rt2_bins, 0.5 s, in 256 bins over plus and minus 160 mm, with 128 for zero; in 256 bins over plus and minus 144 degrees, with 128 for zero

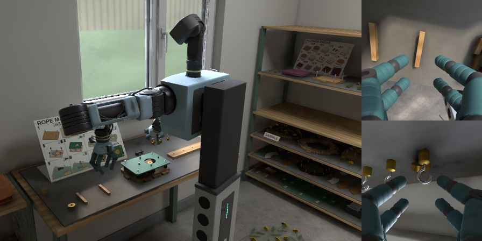R 508 -268 66, 62 -45 -64, 58 81 0, 39, tips 19 -28 131, 19 28 131, -19 28 131, -19 -28 131. L 325 261 125, 0 0 -100, -3 -100 0, 34, tips 18 25 131, 19 -25 131, -19 -26 131, -19 25 131. Base. Camera -686 1075 820, 56 -76 -34, -79 -61 4

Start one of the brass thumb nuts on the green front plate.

0 134 124 110 128 128 128 165 128 128 128 128 128 128 128 128 128 128 128 128 128 128 128 128 128 128 178 128 128 128 128 128 128 128 128 128 128 128 128 128 128 128
